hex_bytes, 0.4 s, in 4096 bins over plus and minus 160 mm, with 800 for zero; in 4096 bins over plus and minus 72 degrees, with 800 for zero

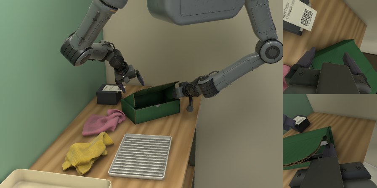R 148 684 1595, -40 49 77, 90 4 43, 2. L -64 648 1641, 35 85 40, 93 -36 -5, 94. Base. Camera 778, -1 39 92, 100 3 0

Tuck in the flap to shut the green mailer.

800800800800800800FEB7C2978A3479577D826004800800800
